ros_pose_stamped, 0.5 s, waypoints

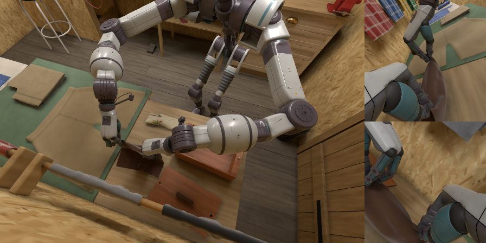R 894 -61 923, 12 8 -99, 83 54 14, 0, tips 21 51 153, 31 63 155, 5 58 153. L 834 119 919, 2 -4 -100, -62 78 -4, 0, tips 17 -52 153, 31 -62 155, 7 -66 157. Camera 974 356 1690, -40 -27 -88, -59 81 2
right_pose: {position: {x: 0.8940, y: -0.0615, z: 0.9231}, orientation: {x: 0.477, y: 0.876, z: 0.062, w: 0.033}}
right_gripper: {position: 0.0000}
right_thumb: {thumb_x: 0.0212, thumb_y: 0.0506, thumb_z: 0.1533}
right_index: {index_x: 0.0308, index_y: 0.0634, index_z: 0.1552}
right_middle: {middle_x: 0.0051, middle_y: 0.0583, middle_z: 0.1532}
left_pose: {position: {x: 0.8337, y: 0.1191, z: 0.9189}, orientation: {x: -0.330, y: 0.944, z: -0.022, w: 0.003}}
left_gripper: {position: 0.0000}
left_thumb: {thumb_x: 0.0173, thumb_y: -0.0524, thumb_z: 0.1530}
left_index: {index_x: 0.0305, index_y: -0.0620, index_z: 0.1547}
left_middle: {middle_x: 0.0067, middle_y: -0.0661, middle_z: 0.1570}

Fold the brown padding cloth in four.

right_pose: {position: {x: 0.8662, y: -0.0705, z: 0.9053}, orientation: {x: 0.477, y: 0.876, z: 0.062, w: 0.032}}
right_gripper: {position: 0.0006}
right_thumb: {thumb_x: 0.0261, thumb_y: 0.0861, thumb_z: 0.1360}
right_index: {index_x: 0.0277, index_y: 0.0374, index_z: 0.1424}
right_middle: {middle_x: 0.0069, middle_y: 0.0503, middle_z: 0.1487}
left_pose: {position: {x: 0.8056, y: 0.1103, z: 0.9015}, orientation: {x: -0.330, y: 0.944, z: -0.022, w: 0.002}}
left_thumb: {thumb_x: 0.0258, thumb_y: -0.0880, thumb_z: 0.1362}
left_index: {index_x: 0.0277, index_y: -0.0378, index_z: 0.1431}
left_middle: {middle_x: 0.0068, middle_y: -0.0483, middle_z: 0.1478}
